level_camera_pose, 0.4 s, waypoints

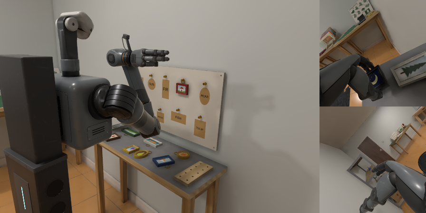R 16 25 858, 100 0 8, 8 0 -100, 96, tips 17 -10 123, 29 104 124, 6 104 124, -13 40 66. L -402 541 1449, 2 100 2, 84 0 -55, 62, tips 16 -6 124, 27 -84 125, 6 -85 124, -13 -40 60. Base. Camera 596, 1 26 96, 100 -2 0
R504506465600500508508500400096t500500500i500500500m500500500r500500500 L400635612502600502584500445062t500500500i500500500m500500500r500500500 B500500500

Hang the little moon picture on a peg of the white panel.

L404630610512599511594492468048t502475498i499514499m500512498r500499496
